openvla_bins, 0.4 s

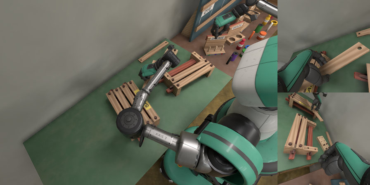R 471 -344 920, 1 52 86, -100 6 -2, 0, tips 15 43 119, 24 47 124, 3 45 123, -10 41 59, -21 40 53. L 57 -80 850, 5 53 85, 95 24 -21, 33, tips 15 -21 125, 24 -69 126, 6 -69 125, -10 -43 56, -22 -42 51. Base. Camera 828, -6 -52 -85

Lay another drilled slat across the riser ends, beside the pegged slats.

128 128 128 128 128 128 0 126 119 133 130 132 130 128 132 131 128 129 126 127 129 126 175 101 141 131 147 160 48 128 128 128 128 128 128 128 128 128 128 128 128 128 128 128 128 128 128
